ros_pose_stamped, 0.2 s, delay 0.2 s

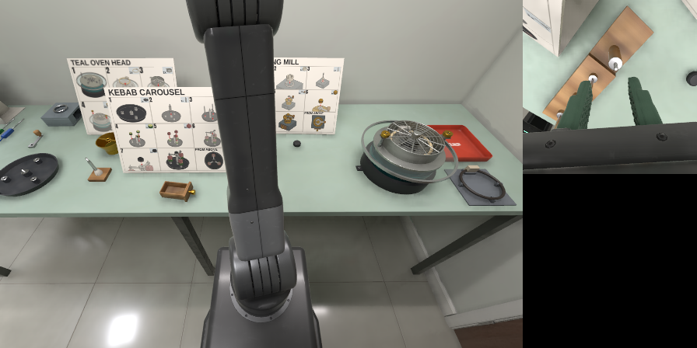R 536 30 1040, 0 0 -100, 72 -70 0, 38. Base. Head 0 50. Camera -92 0 1506, 64 0 -77, 0 -100 0
pose: {position: {x: 0.5360, y: 0.0304, z: 1.0397}, orientation: {x: 0.921, y: 0.389, z: 0.001, w: 0.000}}
gripper: {position: 0.0377}
base: {forward: 0.0000, left: 0.0000, turn_left: 0.000}
head: {pan: -0.001, tilt: 0.873}

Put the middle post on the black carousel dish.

pose: {position: {x: 0.5406, y: 0.0223, z: 0.9766}, orientation: {x: 0.921, y: 0.389, z: 0.001, w: 0.001}}
